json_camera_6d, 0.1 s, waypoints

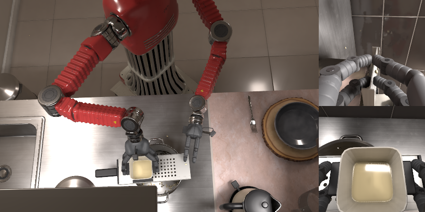R -74 247 1325, 10 84 53, -99 10 3, 115, tips 19 -66 147, 18 65 148, -18 62 148, -18 -63 147. L 127 222 1376, -18 97 -19, -9 -20 -97, 0, tips 18 6 146, 18 -7 146, -18 -6 145, -18 9 147. Camera 1524, -6 -33 -94
{"right": {"position": [-0.074, 0.247, 1.325], "rotation": [0.023, 0.534, -0.845, -0.995, 0.095, 0.033], "gripper": 0.115, "thumb": [0.019, -0.066, 0.147], "index": [0.018, 0.065, 0.148], "middle": [-0.018, 0.062, 0.148], "ring": [-0.018, -0.063, 0.147]}, "left": {"position": [0.127, 0.222, 1.376], "rotation": [0.980, 0.158, -0.120, -0.086, -0.205, -0.975], "gripper": 0.000, "thumb": [0.018, 0.006, 0.146], "index": [0.018, -0.007, 0.146], "middle": [-0.018, -0.006, 0.145], "ring": [-0.018, 0.009, 0.147]}}

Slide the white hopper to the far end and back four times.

{"right": {"position": [0.016, 0.240, 1.321], "rotation": [0.022, 0.537, -0.843, -0.995, 0.092, 0.032], "gripper": 0.101, "thumb": [0.019, -0.054, 0.149], "index": [0.018, 0.046, 0.150], "middle": [-0.018, 0.046, 0.150], "ring": [-0.018, -0.046, 0.150]}, "left": {"position": [0.129, 0.221, 1.377], "rotation": [0.980, 0.154, -0.125, -0.093, -0.198, -0.976], "gripper": 0.000, "thumb": [0.018, 0.004, 0.145], "index": [0.018, -0.004, 0.145], "middle": [-0.018, -0.004, 0.144], "ring": [-0.018, 0.003, 0.145]}}
